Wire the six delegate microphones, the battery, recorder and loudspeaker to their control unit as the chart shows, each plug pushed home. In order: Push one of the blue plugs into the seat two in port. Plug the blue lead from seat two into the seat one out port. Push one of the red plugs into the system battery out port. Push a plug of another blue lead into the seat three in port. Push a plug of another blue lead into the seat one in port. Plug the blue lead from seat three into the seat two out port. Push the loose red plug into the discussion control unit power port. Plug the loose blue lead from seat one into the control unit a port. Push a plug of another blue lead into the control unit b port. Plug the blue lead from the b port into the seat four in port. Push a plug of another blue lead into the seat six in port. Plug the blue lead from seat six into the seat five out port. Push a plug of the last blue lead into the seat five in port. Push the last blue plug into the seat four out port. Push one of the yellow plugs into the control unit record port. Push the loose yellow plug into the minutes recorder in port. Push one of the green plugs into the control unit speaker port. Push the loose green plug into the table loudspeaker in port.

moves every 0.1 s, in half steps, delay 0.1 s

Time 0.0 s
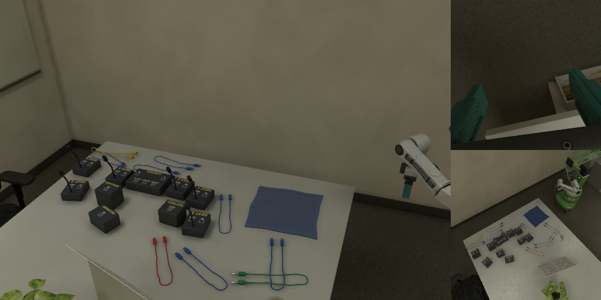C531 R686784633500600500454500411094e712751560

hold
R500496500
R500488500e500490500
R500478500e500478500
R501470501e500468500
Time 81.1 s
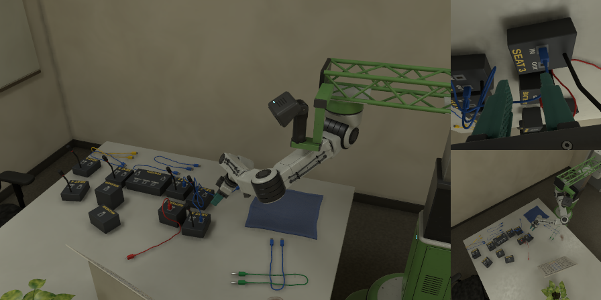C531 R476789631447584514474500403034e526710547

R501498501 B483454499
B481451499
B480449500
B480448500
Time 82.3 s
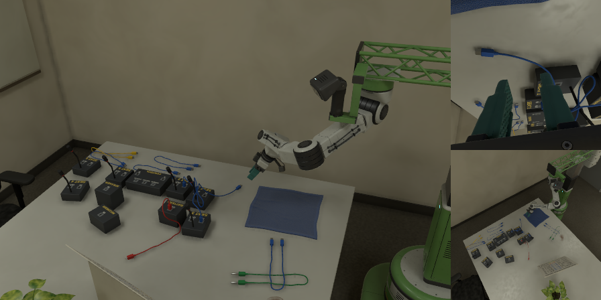C531 R519789678447584514474500403034e567710593

hold
hold
hold
hold
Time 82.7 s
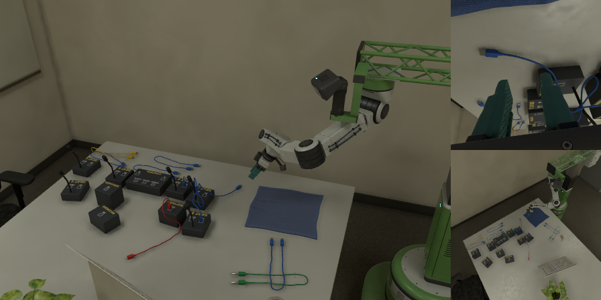C531 R519789679447584515474500403034e569710595

hold
R508502479510492493500
R514506456522484488500
R520510434532476481500
R524514424539470474500e588510424
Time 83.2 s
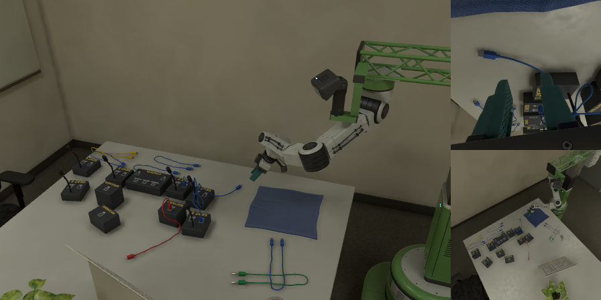C531 R521790674450585518480508402034e574711590

R526516417542466471500e592504429
R526516417539466471500e591506439
R527514419538466470500
R527514419536466466500
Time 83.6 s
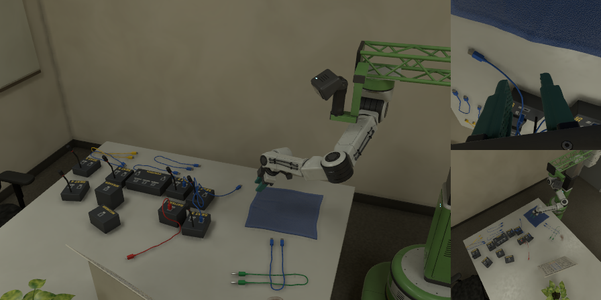C531 R525793660460587530503534406034e592713575

R526514417535466464500
R526516420535466464500
R527516421533466463500
R529516420532468461500
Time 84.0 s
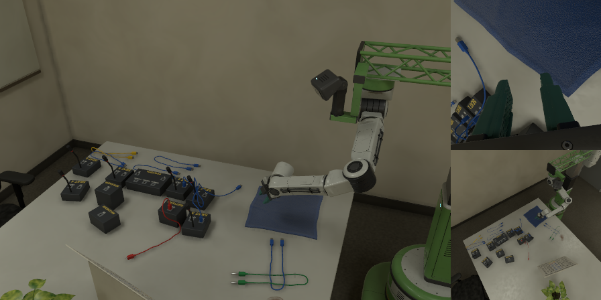C531 R532796640473585545541553425034e610718568

R527518419528468460500
R526518420526468458500
R526518420528470457500e515516505
R526518417527470455500
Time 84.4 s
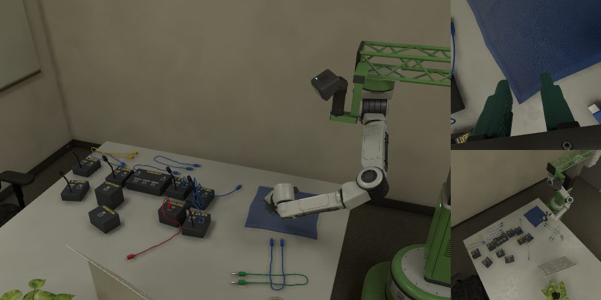C531 R537800623485580558571549450034e621726568

R527520419522472454500
R527524419521474452500
R526528417520474451500
R526534420518474452500
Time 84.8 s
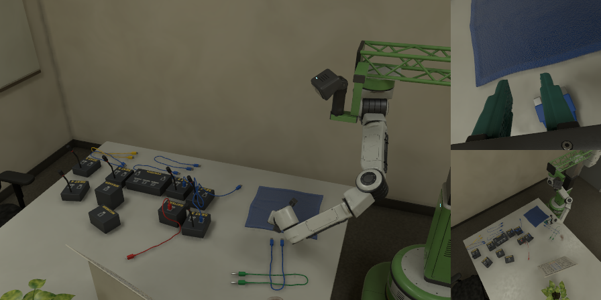C531 R543804605497571570593528475034e620729569

R520536437515480461500
R514534456509488472500
R506522480503496486500
hold
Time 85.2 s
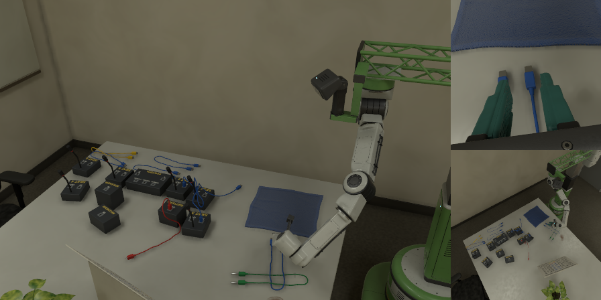C531 R547811591505562579600502492034e611735575

R500502500
hold
R500502503
R500512514
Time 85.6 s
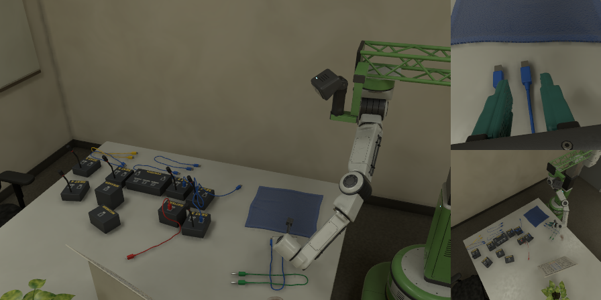C531 R548812590506562579600500492034e609736576

R501524527500502500500
R501530535
R501530535500502500500e496512507
R502528528
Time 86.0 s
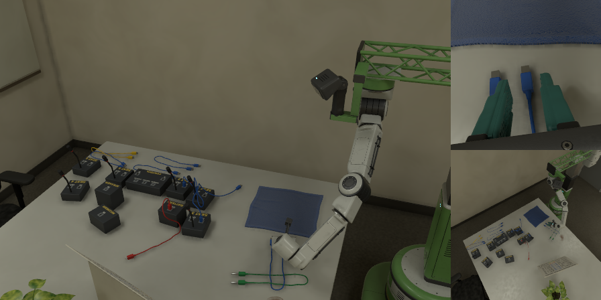C531 R548817596507562579600500491034e609738578

R502526520
R501522513
R500516506
hold
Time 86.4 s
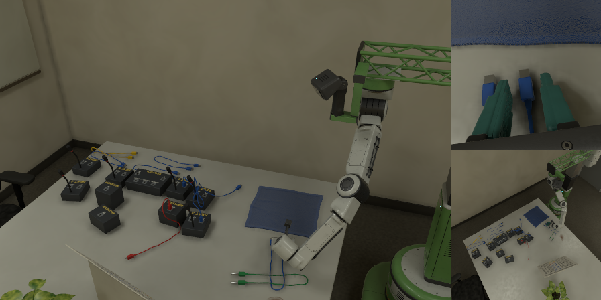C531 R548823600508562578600500490034e608741580

hold
hold
R500504500499500499466
hold
hold
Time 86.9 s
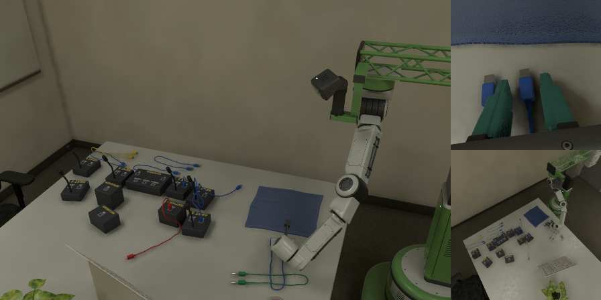C531 R548823600508561579600500490034e607741580

R501504501499500501500
hold
hold
hold
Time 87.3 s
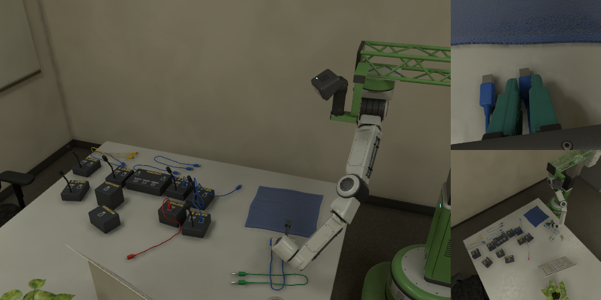C531 R548823600508561578600500490014e608741580

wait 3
R499498501
R499490501
R499476501
R499462499503498500500
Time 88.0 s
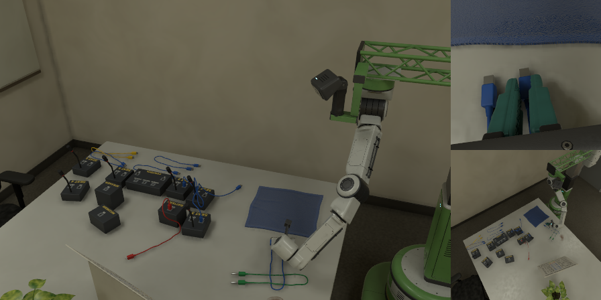C531 R548822600508562578600500490014e608741579

R499450499
R499440499503496500500
R497430500504494499500e526462470
R496422498507494499500e526460472
